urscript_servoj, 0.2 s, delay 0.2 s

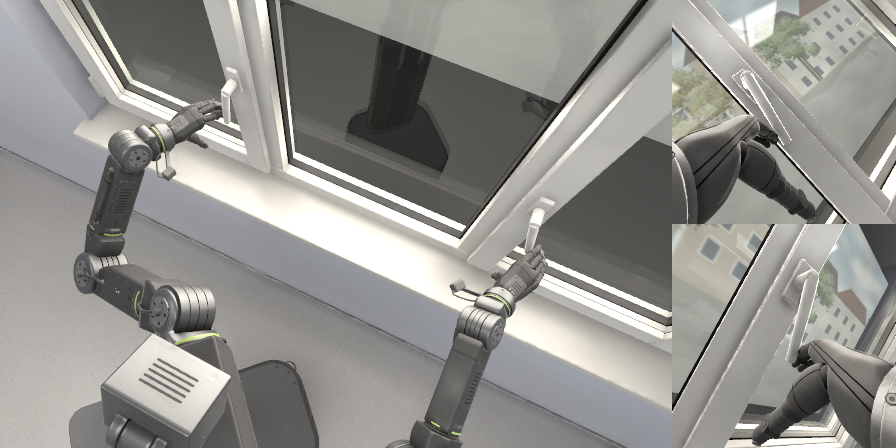R joints 77 2 -62 55 -152 34 -131, 747 100 1274, 49 43 -76, 77 18 61, 81, tips 13 -10 103, 9 98 99, 1 92 105, -11 90 102, -24 88 86. L joints 130 147 -83 118 90 -58 -16, 226 620 1288, 57 21 -79, -74 -29 -61, 81, tips 13 10 103, 11 -89 104, 2 -89 105, -11 -90 102, -24 -88 86. Torso joints 882. Camera 262 -51 2221, 15 35 -92, 94 -33 3
servoj([1.3511, 0.0309, -1.0839, 0.9642, -2.6458, 0.5864, -2.2825]) # right
rq_move(0) # right
set_thumb([0.013, -0.010, 0.103]) # right
set_index([0.009, 0.098, 0.099]) # right
set_middle([0.001, 0.092, 0.105]) # right
set_ring([-0.011, 0.090, 0.102]) # right
set_little([-0.024, 0.088, 0.086]) # right
servoj([2.2776, 2.5633, -1.4505, 2.0544, 1.5680, -1.0125, -0.2795]) # left
rq_move(0) # left
set_thumb([0.013, 0.010, 0.103]) # left
set_index([0.011, -0.089, 0.104]) # left
set_middle([0.002, -0.089, 0.105]) # left
set_ring([-0.011, -0.090, 0.102]) # left
set_little([-0.024, -0.088, 0.086]) # left
set_torso([0.882])

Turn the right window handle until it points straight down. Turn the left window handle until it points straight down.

servoj([1.3209, 0.0149, -1.0886, 1.0456, -2.7339, 0.6325, -2.2287]) # right
rq_move(19) # right
set_index([0.022, 0.077, 0.108]) # right
set_middle([0.003, 0.090, 0.105]) # right
servoj([2.3254, 2.5588, -1.5042, 2.1277, 1.4861, -1.0255, -0.2132]) # left
set_index([0.022, -0.089, 0.105]) # left
set_middle([0.003, -0.089, 0.105]) # left
